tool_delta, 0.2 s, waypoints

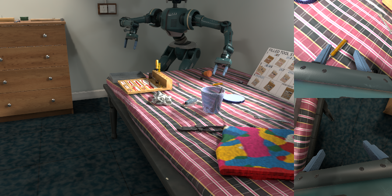R -158 397 2437, -22 94 -25, -75 0 66, 110. L 522 497 1877, -41 75 -51, -78 0 62, 64. Base. Camera 575, 0 34 94, 100 0 0

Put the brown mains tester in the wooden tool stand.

R500500500 L487482497503499498500 B500500500
